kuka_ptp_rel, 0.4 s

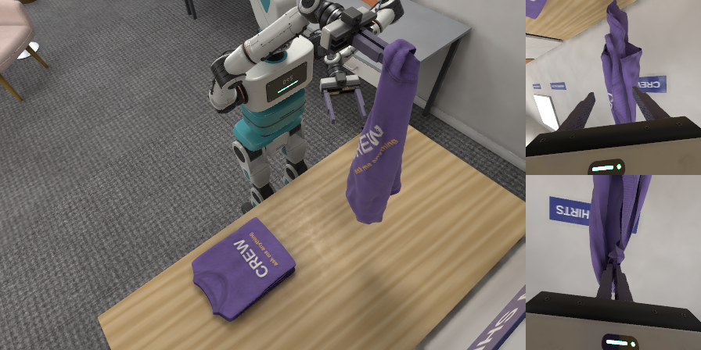R joints 145 12 -95 55 -109 65 -132, 636 -93 1630, 100 0 -9, 0 100 -1, 6. L joints 132 38 -108 139 -155 58 -73, 474 -12 1289, 84 -54 -9, 54 84 0, 89. Torso joints 399. Base. Camera 970 -652 2097, -50 29 -82, 60 79 -8

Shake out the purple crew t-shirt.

R: PTP_REL {A1 0.01, A2 -0.27, A3 0.01, A4 -0.25, A5 0.02, A6 0.03, A7 -0.06}
R: GRIP(5.5)
L: PTP_REL {A1 0.78, A2 -19.02, A3 3.58, A4 -7.68, A5 8.61, A6 21.06, A7 6.05}
L: GRIP(80.9)
